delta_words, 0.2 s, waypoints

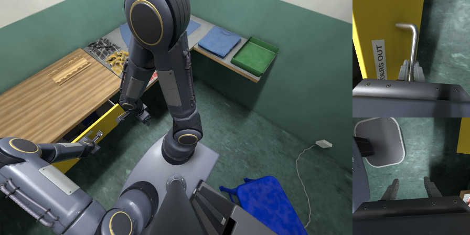R -180 620 260, 0 100 0, -75 0 66, 60. L -568 823 177, -41 85 34, 66 53 -53, 12. Base. Head -55 66. Camera 1532, 0 91 41, 100 0 0

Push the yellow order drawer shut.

R right 0 tipaway 0 L left 17 away 15 tipaway 2 tipleft 2 close 4 B500500500 E501500
